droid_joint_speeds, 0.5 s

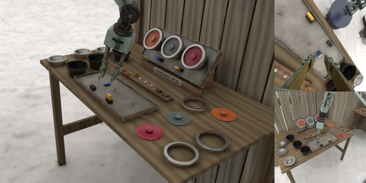R joints 7 57 97 25 38 -68, 795 -5 73, -13 28 -95, -63 72 30, 40. Torso joints 259. Base. Camera 106 -1147 679, 54 70 -46, 81 -59 5

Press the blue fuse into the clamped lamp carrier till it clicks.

[0.14, 0.07, -0.06, 0.36, 0.24, -0.99, 0.78, 0.000, 0.000, 0.000, 0.000]
